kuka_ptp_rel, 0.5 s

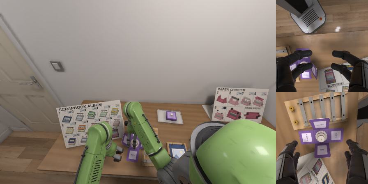R joints -5 -43 91 67 113 156 -23, 406 -168 132, 0 0 -100, -78 62 0, 126, tips 19 -74 147, 18 74 146, -18 74 147, -18 -74 147. L joints -36 -39 90 65 113 156 22, 356 1 134, 0 0 -100, 59 81 0, 46, tips 18 31 131, 18 -31 131, -18 -31 131, -18 32 131. Torso joints 706. Base. Camera 108 -40 764, 68 -36 -64, -46 -89 0

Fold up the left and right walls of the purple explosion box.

R: PTP_REL {A1 1.50, A2 1.47, A3 0.55, A4 -2.80, A5 1.75, A6 -2.00, A7 -5.98}
R: GRIP(108.2)
R: SET_thumb({thumb_x -0.2, thumb_y 12.1, thumb_z 0.6})
R: SET_index({index_x 0.0, index_y -13.2, index_z 0.2})
R: SET_middle({middle_x 0.0, middle_y -13.3, middle_z 0.4})
R: SET_ring({ring_x 0.0, ring_y 12.6, ring_z 0.1})
L: PTP_REL {A1 -0.88, A2 0.57, A3 -2.13, A4 1.33, A5 0.57, A6 -0.65, A7 1.45}
L: GRIP(46.9)
